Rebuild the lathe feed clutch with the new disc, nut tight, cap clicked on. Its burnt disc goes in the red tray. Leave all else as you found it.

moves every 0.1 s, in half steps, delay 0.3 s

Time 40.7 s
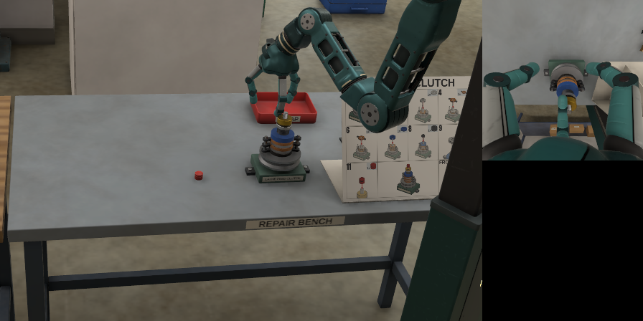C531 R541727693500600500595500468080t500449652i544525652m463521652e598699644

R519500493m505497500
R525500502m506496500
R530500507
R527500508m504498500
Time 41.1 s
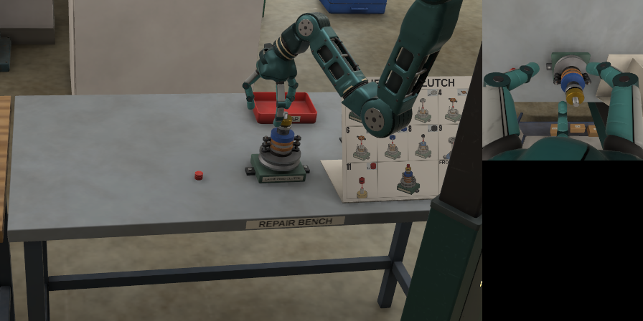C531 R542727688500600500595500468090t500449652i544525652m449529652e600700641

Rm507496500
Rm508495500
Rm509495500
Rm511494500
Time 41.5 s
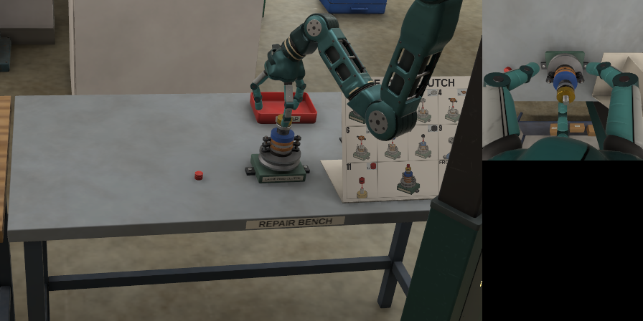C531 R547727688500600500595500468090t500449652i544525652m450529652e603700639

Rm512493500
R509500512m513492500
R522500524m514492499
R529502534m515491499
